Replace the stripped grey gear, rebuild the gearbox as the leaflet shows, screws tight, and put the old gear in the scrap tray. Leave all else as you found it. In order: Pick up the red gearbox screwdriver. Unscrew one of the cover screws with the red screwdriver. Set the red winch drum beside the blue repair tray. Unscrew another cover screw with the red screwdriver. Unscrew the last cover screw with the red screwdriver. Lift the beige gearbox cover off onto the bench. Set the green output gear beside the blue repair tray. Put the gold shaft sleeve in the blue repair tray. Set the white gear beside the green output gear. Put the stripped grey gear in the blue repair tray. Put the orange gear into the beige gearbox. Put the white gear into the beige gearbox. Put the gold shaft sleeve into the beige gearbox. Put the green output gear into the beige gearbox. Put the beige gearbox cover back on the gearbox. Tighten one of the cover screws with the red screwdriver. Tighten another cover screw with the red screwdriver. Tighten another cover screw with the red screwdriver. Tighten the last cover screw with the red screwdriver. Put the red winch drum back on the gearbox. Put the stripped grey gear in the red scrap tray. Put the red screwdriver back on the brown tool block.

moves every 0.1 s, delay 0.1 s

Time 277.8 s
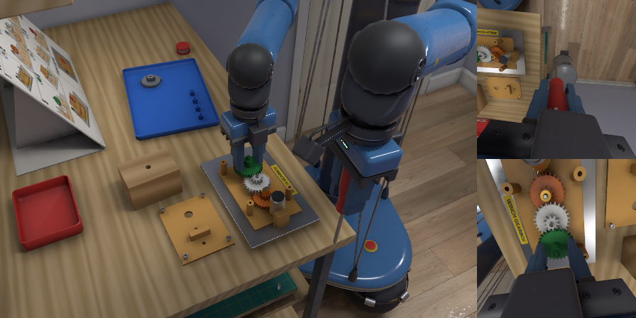C546 R505667411500600500411500455034e525608489 L538625352500600500534500406027e588583412

R494481489500513500500
R487491479500526500500
R479502468500540500500
R475508462500548500500
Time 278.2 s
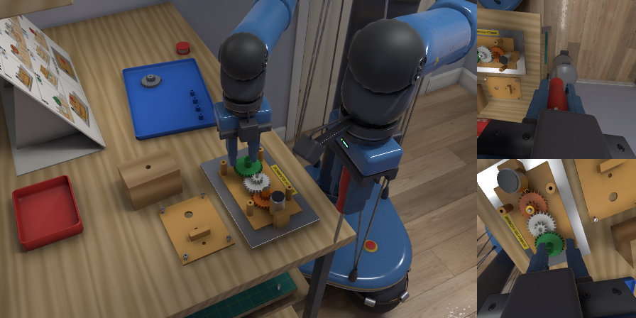C546 R501660404500600500401500483030e523607483 L538625352499600500534500406027e588583412

R474509461500550500500
R474509460500551501500
R475509460499551501500
R477509465499546500500
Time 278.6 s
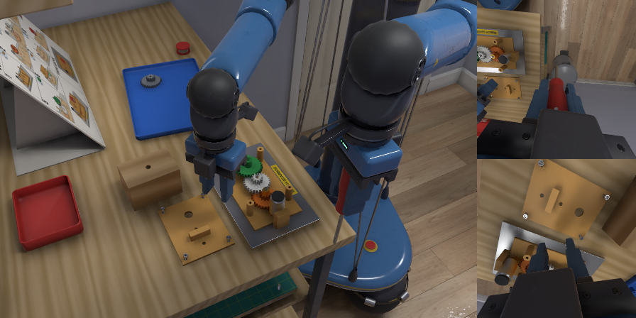C546 R489665386500600501418500557030e516602464 L538625352500600500534500406027e588583412

R481507472499538500500
R488504481499525500500
R495502492499511500500
R499500499
